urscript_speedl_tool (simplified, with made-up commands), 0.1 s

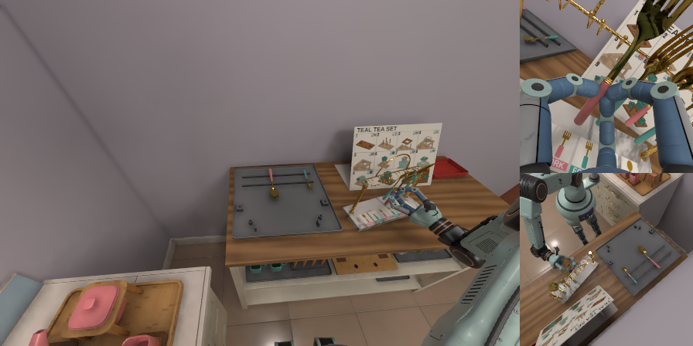R 520 538 453, -41 3 91, 91 -3 42, 6, tips 0 -17 133, 6 5 132, -6 4 132. Base. Head -3 44. Camera 673, 0 69 72, 100 0 0

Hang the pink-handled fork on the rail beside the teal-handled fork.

speedl(in_tool([0.000, 0.000, 0.000, 0.00, 0.00, 0.00]), a=5)
rq_move(255)
set_thumb([0.000, 0.000, 0.000])
set_index([0.000, 0.000, 0.000])
set_middle([0.000, 0.000, 0.000])
set_base([0.000, 0.000, 0.00])
set_head([0.00, 0.00])
